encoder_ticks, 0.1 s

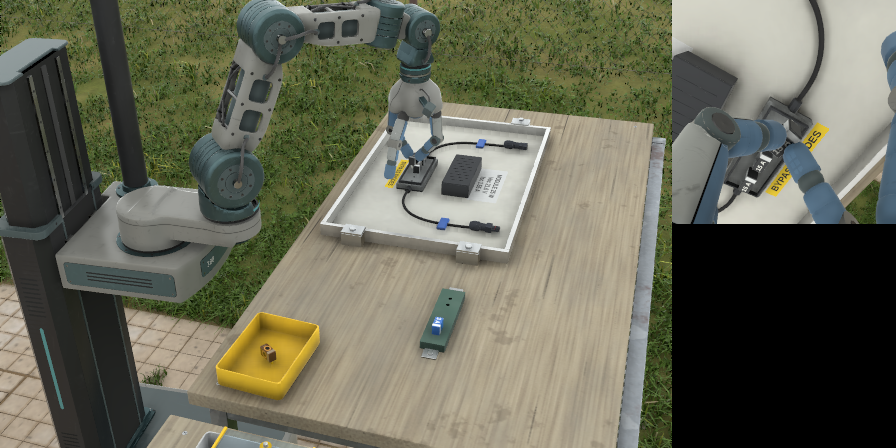R joints 2 -42 16 90 0 74 -121, 528 242 91, 0 0 -100, -94 33 0, 5, tips 0 -11 156, 98 0 155, 0 13 157, -98 0 156. Torso joints 526. Base. Camera 809 -1336 898, -23 82 -52, 97 25 -4
2076,1571,2230,3070,2044,2893,669,5,0,-11,156,98,0,155,0,13,157,-98,0,156,526,0,0,2048

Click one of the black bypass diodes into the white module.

2062,1550,2255,3065,2045,2873,589,0,0,17,135,98,0,155,0,-32,115,-98,0,156,526,0,0,2048
